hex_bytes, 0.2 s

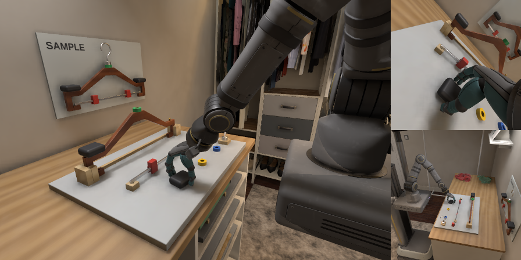R -39 290 453, 1 100 0, -77 0 64, 58, tips 12 4 104, 17 74 105, 4 75 105. Base. Camera 1166, 0 33 94, 100 0 0

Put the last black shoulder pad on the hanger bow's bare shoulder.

80680580A80080080047C800800800800800800800800800800800800
